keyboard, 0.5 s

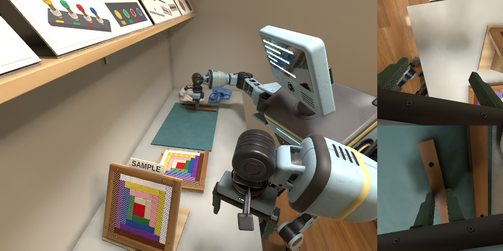R 44 636 1207, 0 100 0, 21 0 98, 21. L 110 440 256, 0 100 1, -86 0 51, 110. Base. Camera 666, -2 55 84, 100 3 0

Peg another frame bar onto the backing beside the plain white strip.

R> a7 r61 s21 e4 x6
